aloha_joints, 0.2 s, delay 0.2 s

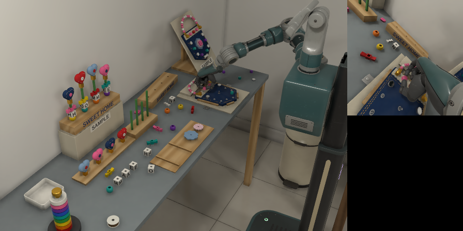R joints 96 65 -110 113 56 -49 54, 547 -220 51, 0 1 -100, 99 15 0, 4, tips 18 33 106, 18 60 108, 7 44 67, -10 41 59, -21 40 53. Torso joints 621. Base. Camera -147 1460 1155, 38 -73 -57, -89 -46 0
[1.675, 1.129, -1.927, 1.966, 0.980, -0.856, 0.947, 0.04, 0.018, 0.033, 0.106, 0.018, 0.060, 0.108, 0.007, 0.044, 0.067, -0.010, 0.041, 0.059, -0.021, 0.040, 0.053, 0.621, 0.000, 0.000, 0.000]

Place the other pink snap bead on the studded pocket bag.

[1.645, 1.117, -1.926, 1.920, 0.947, -0.846, 0.979, 0.00, 0.018, 0.035, 0.105, 0.019, 0.056, 0.107, 0.006, 0.044, 0.067, -0.011, 0.042, 0.059, -0.021, 0.041, 0.053, 0.621, 0.000, 0.000, 0.000]
